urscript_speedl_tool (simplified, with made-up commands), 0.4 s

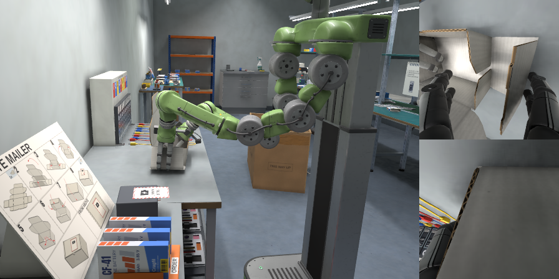R -182 454 1546, -68 72 13, -3 15 -99, 5, tips 19 -13 142, 18 8 139, -18 6 141, -18 -14 145. L -167 415 1317, -10 91 41, 0 42 -91, 126, tips 18 77 146, 18 -74 147, -18 -74 146, -18 75 146. Base. Camera 478, 1 26 97, 100 -3 0

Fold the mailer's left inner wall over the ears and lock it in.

right: speedl(in_tool([0.000, 0.000, 0.000, 0.00, 0.00, 0.00]), a=5)
right: rq_move(255)
right: set_thumb([0.000, 0.000, 0.000])
right: set_index([0.000, 0.000, 0.000])
right: set_middle([0.000, 0.000, 0.000])
right: set_ring([0.000, 0.000, 0.000])
left: speedl(in_tool([-0.002, -0.079, -0.035, 0.00, 0.00, 0.00]), a=5)
left: rq_move(11)
left: set_thumb([0.003, -0.005, 0.001])
left: set_index([0.000, 0.000, 0.000])
left: set_middle([0.000, 0.000, 0.000])
left: set_ring([0.000, -0.003, 0.003])
set_base([0.000, 0.000, 0.000])
